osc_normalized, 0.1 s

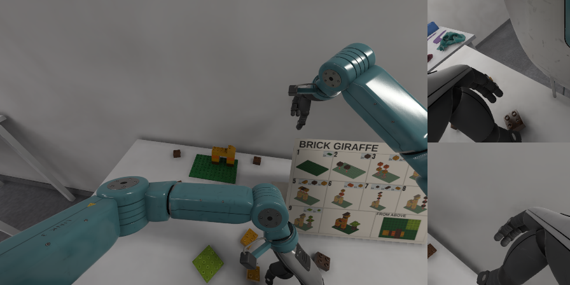R 616 -248 266, 2 -3 -100, 99 -13 3, 56, tips 15 11 124, 21 82 126, 4 82 125. L 217 -159 76, -21 12 -97, 44 90 2, 62, tips 15 -8 124, 21 -85 126, 4 -85 126. Base. Head 2 42. Camera 151 3 573, 74 3 -67, 4 -100 0

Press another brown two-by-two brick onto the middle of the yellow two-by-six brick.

[0.000, 0.000, 0.000, 0.000, 0.000, 0.000, -0.17, 0.000, 0.000, 0.000, 0.000, 0.000, 0.000, 0.000, 0.000, 0.000, -0.002, -0.007, -0.005, 0.000, 0.000, 0.000, -0.29, 0.000, 0.000, 0.000, 0.000, 0.000, 0.000, 0.000, 0.000, 0.000, 0.000, 0.000, 0.000, 0.000, 0.000]
